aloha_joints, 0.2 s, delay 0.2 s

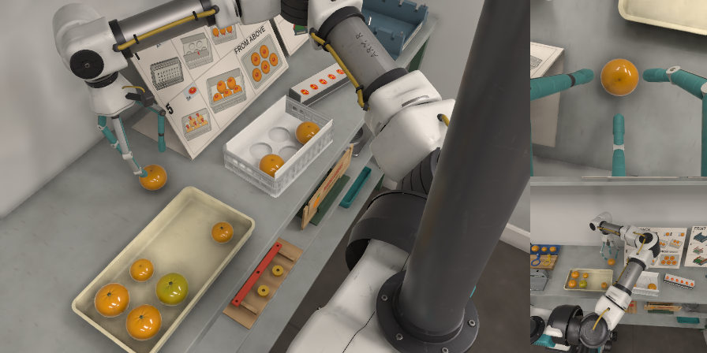R joints 113 29 -109 93 110 -88 -16, 604 -136 921, -15 -9 -99, 24 96 -12, 66, tips 0 -40 200, 34 20 200, -34 20 200. Torso joints 286. Base. Camera 15 230 1628, 39 -52 -76, -79 -61 1
[1.981, 0.505, -1.911, 1.626, 1.924, -1.534, -0.277, 0.38, 0.000, -0.040, 0.200, 0.034, 0.020, 0.200, -0.034, 0.020, 0.200, 0.286, 0.000, 0.000, 0.000]

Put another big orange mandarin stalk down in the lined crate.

[1.923, 0.517, -1.950, 1.666, 1.867, -1.460, -0.253, 0.36, 0.000, -0.037, 0.200, 0.031, 0.018, 0.200, -0.032, 0.018, 0.200, 0.287, 0.000, 0.000, 0.000]
